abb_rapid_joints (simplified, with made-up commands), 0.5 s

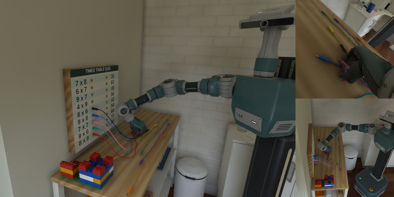R joints 75 53 -99 60 -89 106 21, 456 -458 -1, -3 -24 -97, -99 15 0, 4, tips 17 33 106, 18 61 108, 7 43 75, -10 40 66, -21 39 59. Torso joints 592. Base. Camera 667 543 511, -24 -93 -26, -97 24 5
MoveAbsJ [74.8,53.3,-99.0,60.2,-89.0,106.0,20.7], v10, fine, tool0;
g_MoveTo 4.0;
Set_thumb [17.4,33.1,106.4];
Set_index [18.3,61.0,107.9];
Set_middle [6.6,43.2,74.6];
Set_ring [-9.6,40.1,65.7];
Set_little [-21.1,39.2,59.1];
Set_torso [591.7];
Set_base [0.0,0.0,0.0];

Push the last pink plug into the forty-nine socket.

MoveAbsJ [74.6,52.0,-99.0,57.7,-89.1,106.0,19.5], v20, fine, tool0;
g_MoveTo 15.6;
Set_thumb [17.4,23.8,106.9];
Set_index [17.3,67.0,107.9];
Set_middle [6.6,43.2,74.8];
Set_ring [-9.6,40.1,65.8];
Set_little [-21.3,39.2,58.5];
Set_base [0.1,0.0,0.0];
